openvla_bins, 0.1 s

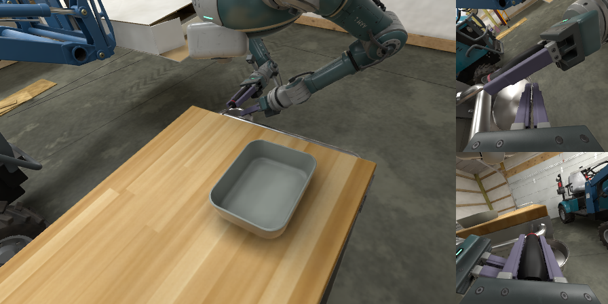R 21 -156 874, -56 63 -54, -70 -2 71, 30. L 59 -134 923, -58 14 80, 76 -24 60, 4. Camera 1395, -14 -71 -69

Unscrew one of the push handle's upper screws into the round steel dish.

127 129 127 128 128 128 0 128 128 128 128 128 128 0
